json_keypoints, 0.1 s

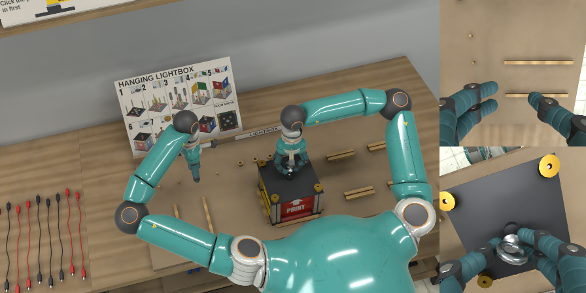R 399 13 193, 0 1 -100, 24 97 2, 16, tips 0 -19 146, 12 14 147, -12 13 147. L 457 304 205, 0 0 -100, -100 5 0, 34, tips 0 26 146, 12 -25 147, -12 -25 146. Base. Camera -558 350 1549, 63 -8 -77, -22 -97 -8
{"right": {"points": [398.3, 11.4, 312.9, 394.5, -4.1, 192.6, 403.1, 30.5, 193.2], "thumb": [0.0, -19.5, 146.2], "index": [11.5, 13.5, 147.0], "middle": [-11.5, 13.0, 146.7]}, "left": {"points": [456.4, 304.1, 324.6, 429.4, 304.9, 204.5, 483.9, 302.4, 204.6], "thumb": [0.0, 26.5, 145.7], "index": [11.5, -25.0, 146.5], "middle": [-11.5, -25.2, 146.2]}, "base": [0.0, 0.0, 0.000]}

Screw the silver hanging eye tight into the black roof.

{"right": {"points": [397.6, 12.2, 304.7, 395.5, 3.8, 184.5, 400.6, 24.2, 184.9], "thumb": [0.0, -13.2, 143.6], "index": [11.5, 9.2, 145.8], "middle": [-11.5, 8.1, 144.9]}, "left": {"points": [456.4, 304.1, 324.5, 429.5, 304.9, 204.5, 483.8, 302.4, 204.6], "thumb": [0.0, 26.4, 145.8], "index": [11.5, -25.1, 146.5], "middle": [-11.5, -25.0, 146.2]}, "base": [0.0, -0.1, 0.000]}
